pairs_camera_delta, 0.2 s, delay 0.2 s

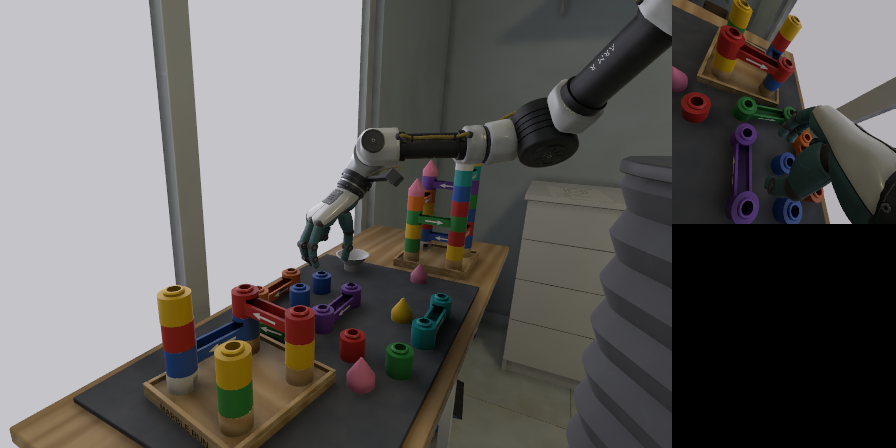R -13 68 786, -2 96 27, -85 12 -51, 57, tips 15 11 124, 24 83 125, 7 82 125, -10 40 66, -21 39 59. Base. Camera 410, 2 -96 -27

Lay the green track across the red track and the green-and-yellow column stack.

position x=+0 y=+0 z=+1 grip=+1 thumb thumb_x=+0 thumb_y=-1 thumb_z=+0 index index_x=+0 index_y=+0 index_z=+0 ring ring_x=+0 ring_y=+0 ring_z=+0 little little_x=+0 little_y=+0 little_z=+0 | base forward=-29 left=-31 turn_left=+6.3
